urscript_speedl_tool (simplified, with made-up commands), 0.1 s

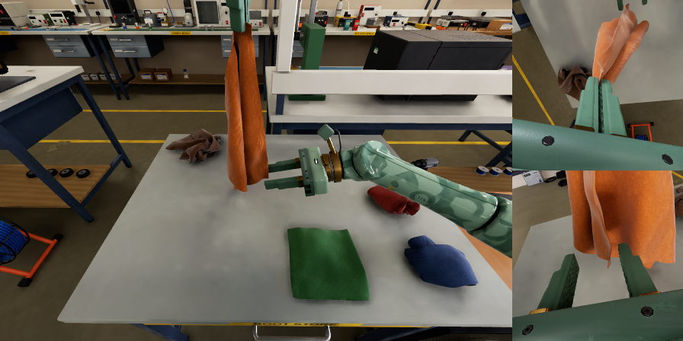R 34 325 327, -96 27 6, 7 1 100, 44. L -24 34 359, 0 97 25, -51 21 -84, 2. Base. Head 0 43. Camera 1268, 0 68 73, 100 0 0

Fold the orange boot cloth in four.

right: speedl(in_tool([0.002, -0.004, 0.042, 0.00, 0.00, 0.00]), a=5)
right: rq_move(153)
left: speedl(in_tool([0.000, 0.000, 0.000, 0.00, 0.00, 0.00]), a=5)
left: rq_move(255)
set_base([0.000, 0.000, 0.00])
set_head([0.00, 0.00])
